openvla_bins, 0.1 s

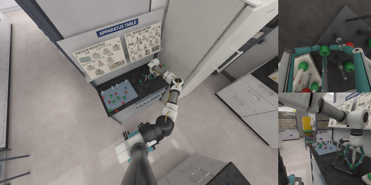R 167 -202 1276, -2 42 91, -94 -33 13, 34, tips 0 -22 199, 20 12 199, -21 12 199. Base. Camera 1110, 0 -44 -90

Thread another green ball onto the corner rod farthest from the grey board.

128 121 114 128 128 128 71 128 125 128 130 129 128 126 129 128 128 128 128
